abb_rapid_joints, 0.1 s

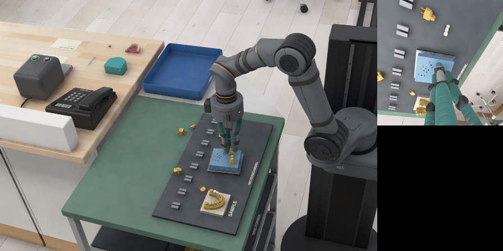R joints 27 72 15 111 -14 66 -1, 163 -376 76, 6 3 -100, -88 48 -4, 20. Torso joints 683. Base. Camera 1315 -8 1255, -69 -30 -66, -33 94 -9
MoveAbsJ [27.4,72.4,14.9,111.1,-14.3,66.2,-1.3], vmax, fine, tool0;
g_MoveTo 19.8;
Set_torso [682.7];
Set_base [0.0,0.0,0.0];

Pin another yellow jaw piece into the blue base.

MoveAbsJ [26.9,72.6,14.8,111.5,-14.1,65.7,-0.8], vmax, fine, tool0;
g_MoveTo 13.9;
Set_base [-0.1,0.0,0.0];
